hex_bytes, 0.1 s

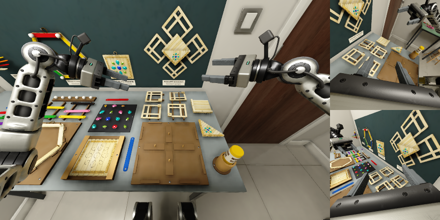R 167 185 384, -78 25 57, 55 -17 82, 93. L -148 218 353, 83 51 24, 31 -5 -95, 61. Base. Head 0 46. Camera 470, 0 72 70, 100 0 0

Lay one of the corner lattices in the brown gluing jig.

7927B78A777976587A38A78676D8E17A978285C7F8800800800800800
